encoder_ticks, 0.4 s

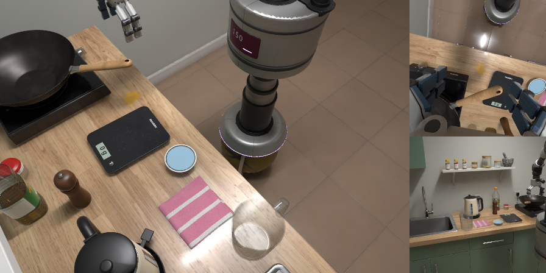R joints 16 34 91 0 54 -16, 527 -140 256, 0 0 -100, 0 100 0, 120. Torso joints 228. Camera 825 610 847, -34 -43 -83, -77 63 -1
2227,2437,3088,2048,2667,1869,120,228

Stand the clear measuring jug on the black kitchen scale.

2212,2429,3103,2047,2660,1884,115,228
